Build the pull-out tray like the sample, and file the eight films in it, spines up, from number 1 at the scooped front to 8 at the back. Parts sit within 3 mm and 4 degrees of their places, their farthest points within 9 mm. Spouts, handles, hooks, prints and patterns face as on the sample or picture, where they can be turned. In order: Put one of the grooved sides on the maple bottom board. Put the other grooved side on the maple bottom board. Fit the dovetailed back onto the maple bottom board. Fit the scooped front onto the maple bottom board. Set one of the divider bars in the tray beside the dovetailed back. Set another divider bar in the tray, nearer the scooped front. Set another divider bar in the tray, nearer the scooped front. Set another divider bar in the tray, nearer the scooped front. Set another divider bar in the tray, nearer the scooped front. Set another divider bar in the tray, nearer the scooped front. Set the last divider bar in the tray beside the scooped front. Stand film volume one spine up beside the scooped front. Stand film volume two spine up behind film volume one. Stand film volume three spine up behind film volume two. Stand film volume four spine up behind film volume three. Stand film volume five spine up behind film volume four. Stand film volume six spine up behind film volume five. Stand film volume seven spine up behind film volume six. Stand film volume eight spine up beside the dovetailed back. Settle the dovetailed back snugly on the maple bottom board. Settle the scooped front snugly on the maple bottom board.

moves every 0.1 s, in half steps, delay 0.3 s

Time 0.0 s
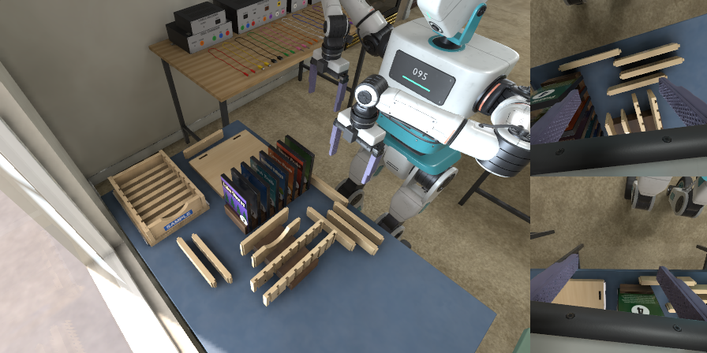C550 R552670483500600500556500417128e550584556 L561673402500600500556500417128e621612358

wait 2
R496498502500504500500
R491496503499512502500
R487494505497518501500
R482494509494524501500
R477492513494532501500
R474490513494540501500e517510529
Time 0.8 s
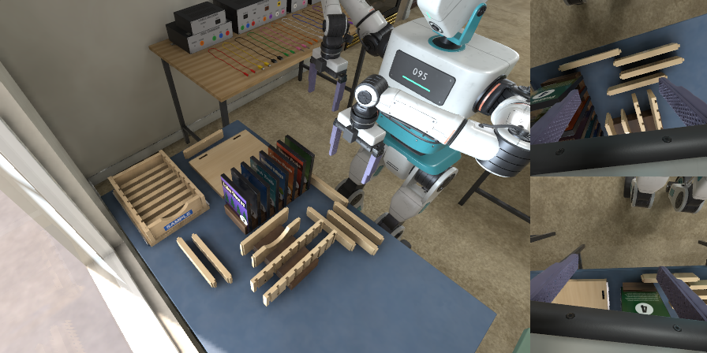C550 R550669483500600499550499413128e551585557 L561673402500600500556500417128e621612358

R471488514493546500500e520512531
R469488517491550499500e518522537
R468490519491554496500e516528540
R468492519489558495500e514536539
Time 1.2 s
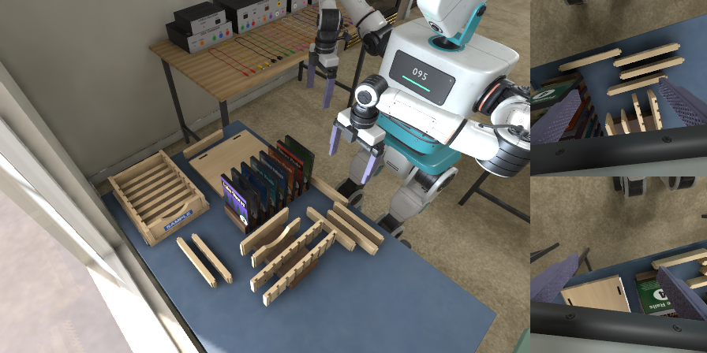C550 R544667486498600494522494403128e554588564 L561673402500600500556500417128e621612358

R469494520488562492500e514542539
R472498520486564488500e514548536
R473500515486566485500e509552533
R478504511487566484500e504556527
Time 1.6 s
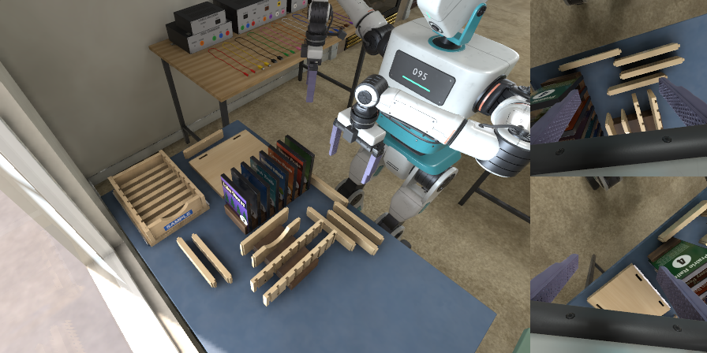C550 R537665491498599485477485404128e558597573 L561673402500600500556500417128e621612358

R482508505488564479500e498560520
R484512499487564477500e494566515
R486514493489562473500e487564505
R490516486493558471500e478562497
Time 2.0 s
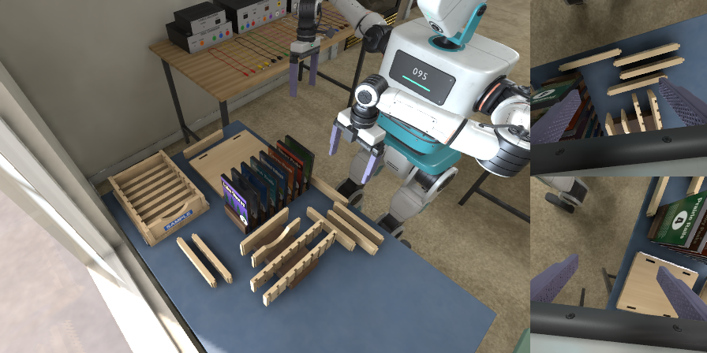C550 R532666493502597474431482429128e559610580 L561673402500600500556500417128e621612358

R494518477496556471500e471562490
R497518469499552470500e469562481
R498516464500548471500e463554472 Le499500502
R501514460505546472500e461542466 Le499500502
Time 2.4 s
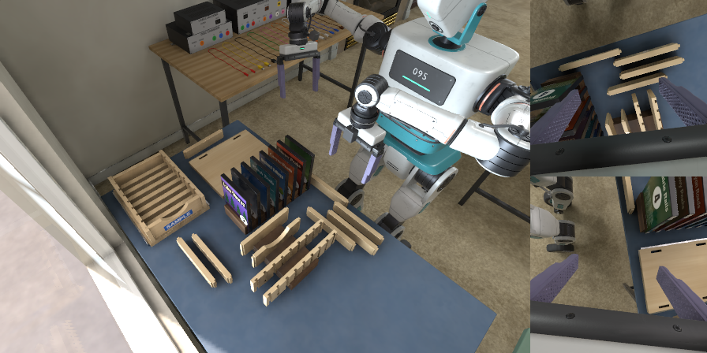C550 R530670490509593466405498469128e554624579 L561673402500600500556500417128e621612358

R503510456508544474500e456532458
R505508455511540476500e455524452
R503508456515538479500e456512451
R502506458517536482500e457500446
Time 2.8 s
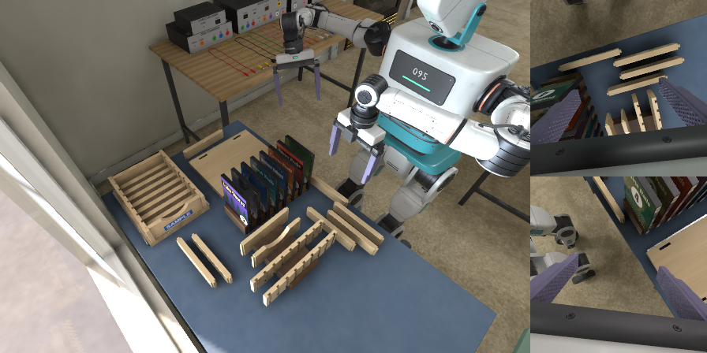C550 R530673481517592464402519504128e545634572 L561673402500600500556500417128e621612358

R502504462521534488500e460494448
R501500467522534493500e465486449
R499498470521532498500e470478452
R495496475522530500500e471472451
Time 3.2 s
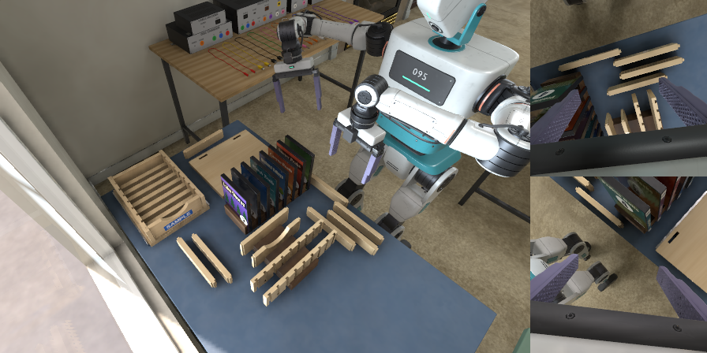C550 R530674472520594471411530534128e535635560 L561673402500600500556500417128e621612358

R493496478520530502500e474470453
R491494482520530506500e482470456
R489492488519528508500e486464461
R490492490516526509500e489466466
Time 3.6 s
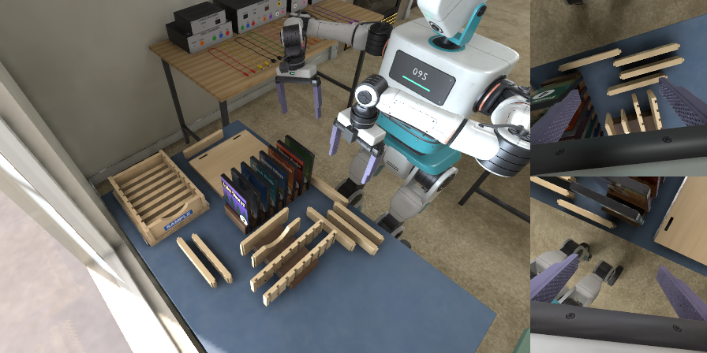C550 R529674466515597483422522559128e529629548 L561673402500600500556500417128e621612358

R490490493513522509500e492474473
R489490495510518510500e494476477
R489492498509516508500e496478481
R491494499507514507500e499480484
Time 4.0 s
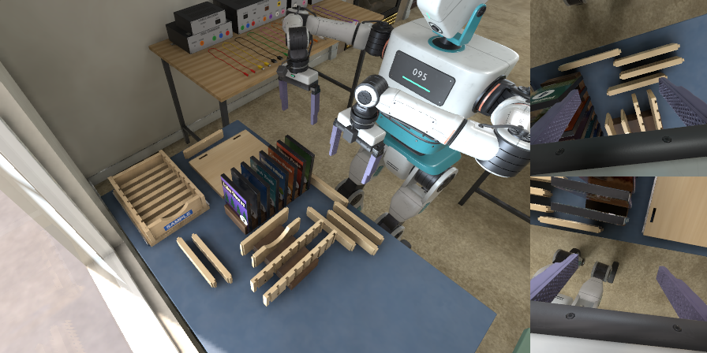C550 R527672463507600494435509576128e526622541 L560672402500600500556500417128e621611358

R494496498505510506500e500484490
R496496499503506502500
R499498502502502501500
R500500500
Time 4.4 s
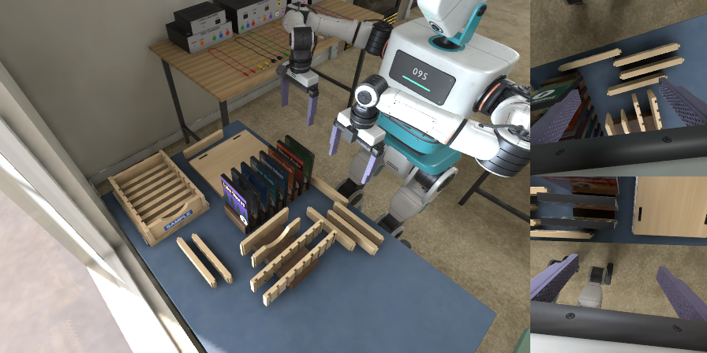C550 R525670463500600499443501582128e526618537 L561673402500600500556500417128e621612358

hold
hold
hold
B506500504
B519500513
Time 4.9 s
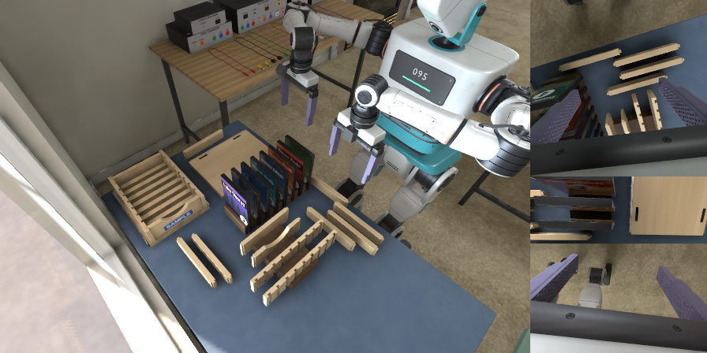C550 R525670463500600500444500583128e526617537 L561673402500600500556500417128e621611358

B535501523
L496504495 B547501531
B551501534
B547501532
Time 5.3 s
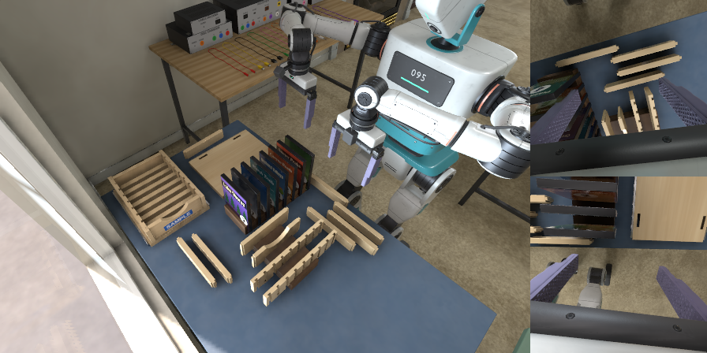C550 R519670454500600500441500581128e517618528 L557672395500600500559500420128e619611353

B537501525
B522501515
hold
hold
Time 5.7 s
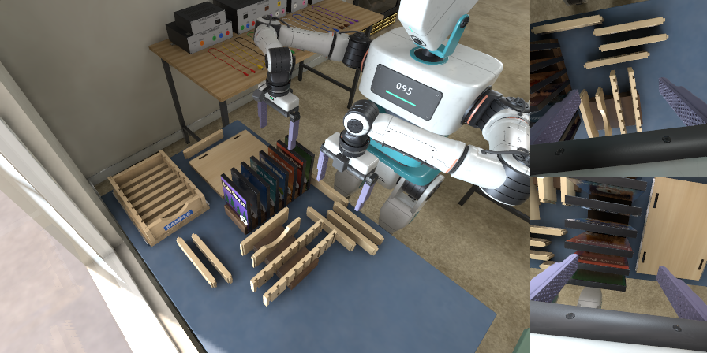C550 R505670429500600500434500575128e496618503 L548673374500600500567500426128e614611338

hold
hold
hold
hold
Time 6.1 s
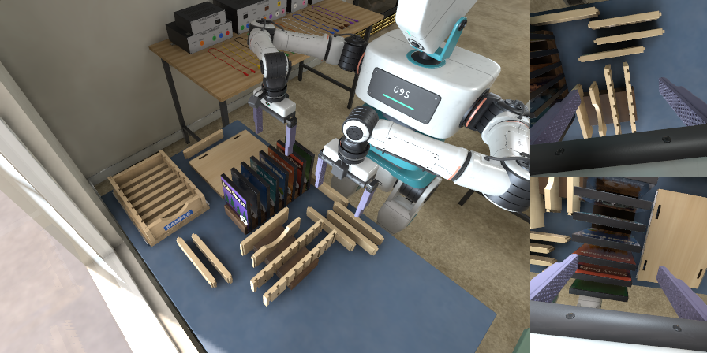C550 R504670428500600500433500574128e495618501 L548672373500600500567500426128e614611337

hold
R502492494500500500460 L502490497500498500460
R503484485500500500460 L507482490500494500460
R508482467499500502460 L519482476501486498460
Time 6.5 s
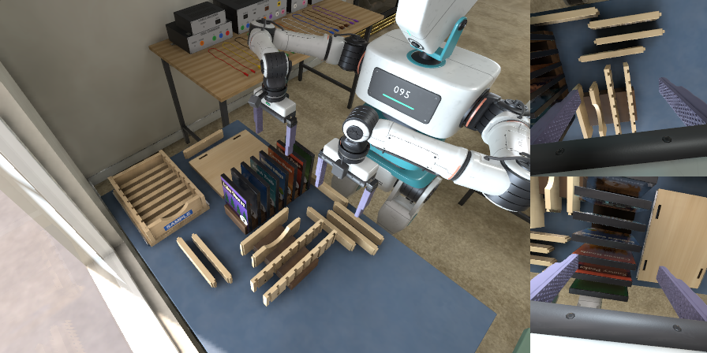C550 R504670428500600500433500574128e495618501 L548673373500600500568500426128e614611337

R515486447 L528488463501480498460
R521492424498500503500 L540494445503474499460
R522498408495500504460 L551498433504466498460
R525500400494500505460 L557500428504464498477
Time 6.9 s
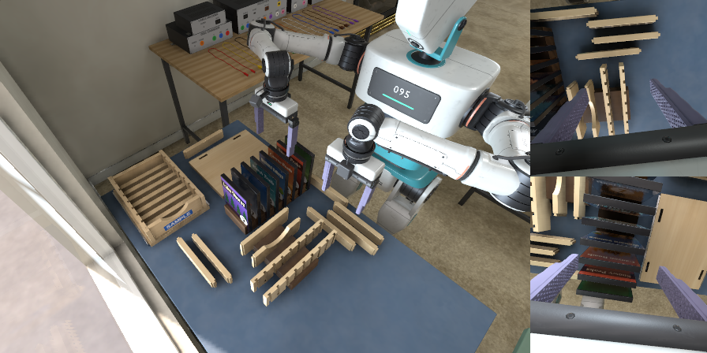C550 R506667420499600500433500574111e494615493 L552669368500600500574500433082e619610335

R525500400494500505465 L557500425502464497500
R526504399493500507500 L558500423502464497500
R523510399492500509500 L558500423504462498500e572502487
R522524404492500509500 L557502425504462498500
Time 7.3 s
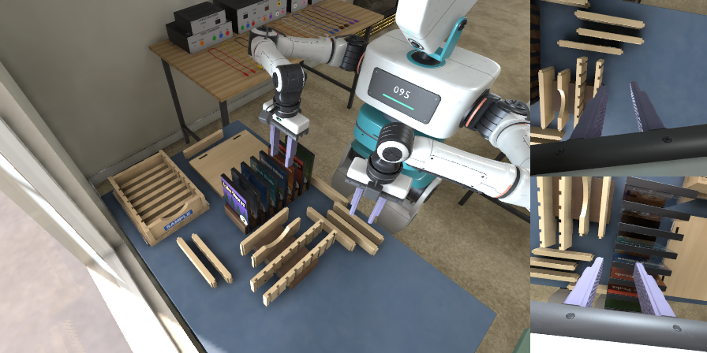C550 R511666399496600497433500574036e497613473 L564669352501600503589500455038e634612329

R521540410493500507500 L557500425503464499500
R519556416493500507500 L557500425503464499500
R519566423494500505500 L558500423503464499500
R518572428494500505500 L556500422501464498500
